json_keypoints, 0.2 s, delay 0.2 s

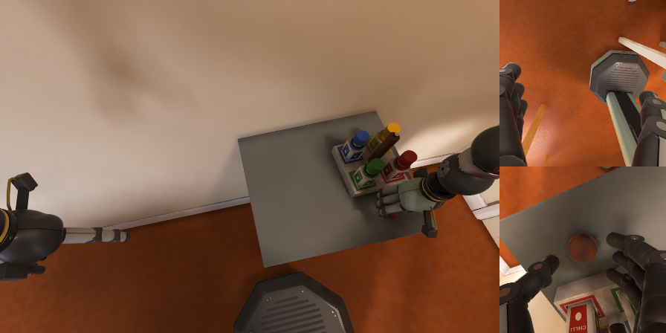R 375 -322 59, 0 0 -100, 31 95 0, 60, tips 0 -36 145, 23 34 146, 0 42 147, -23 34 146. L 411 380 278, 0 0 -100, 0 -100 0, 126, tips 0 76 145, 23 -74 147, 0 -74 147, -23 -74 147. Base. Camera 295 65 707, 41 -4 -91, -22 -97 -6
{"right": {"points": [375.3, -322.3, 179.0, 363.1, -359.9, 58.9, 387.5, -283.8, 59.1], "thumb": [0.0, -36.0, 144.8], "index": [23.0, 34.2, 146.4], "middle": [0.0, 41.6, 146.8], "ring": [-23.0, 34.0, 146.4]}, "left": {"points": [411.6, 379.6, 398.1, 411.4, 306.5, 278.1, 411.4, 452.6, 278.1], "thumb": [0.0, 75.7, 144.9], "index": [23.0, -74.1, 146.5], "middle": [0.0, -74.1, 146.5], "ring": [-23.0, -74.1, 146.5]}, "base": [0.0, 0.0, 0.000]}

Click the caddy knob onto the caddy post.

{"right": {"points": [374.6, -322.9, 172.3, 363.2, -358.0, 52.1, 386.2, -286.9, 52.4], "thumb": [0.0, -36.4, 144.8], "index": [23.0, 34.4, 147.0], "middle": [0.0, 35.3, 146.9], "ring": [-23.0, 34.1, 146.4]}, "left": {"points": [411.4, 379.8, 397.6, 411.2, 306.6, 277.7, 411.2, 452.7, 277.6]}, "base": [0.0, -0.1, 0.000]}
